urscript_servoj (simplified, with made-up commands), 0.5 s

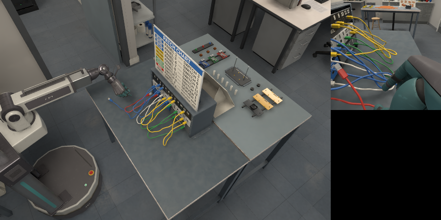R joints 14 89 89 -48 -73 127, 656 -301 156, 50 -30 -81, -51 -86 0, 11, tips 14 27 122, 16 69 123, 6 37 86, -8 32 78, -18 32 70. Torso joints 704. Base. Camera 29 -1194 1400, 44 40 -80, 67 -74 0
servoj([0.2470, 1.5456, 0.089, -0.8382, -1.2702, 2.2156])
rq_move(224)
set_thumb([0.014, 0.027, 0.122])
set_index([0.016, 0.069, 0.123])
set_middle([0.006, 0.037, 0.086])
set_ring([-0.008, 0.032, 0.078])
set_little([-0.018, 0.032, 0.070])
set_torso([0.704])
set_base([0.000, 0.000, 0.0000])

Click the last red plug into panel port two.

servoj([0.2445, 1.4937, 0.082, -0.8019, -1.3516, 2.2208])
rq_move(227)
set_thumb([0.015, 0.028, 0.122])
set_index([0.015, 0.068, 0.123])
set_middle([0.006, 0.037, 0.087])
set_base([0.000, 0.000, 0.0001])
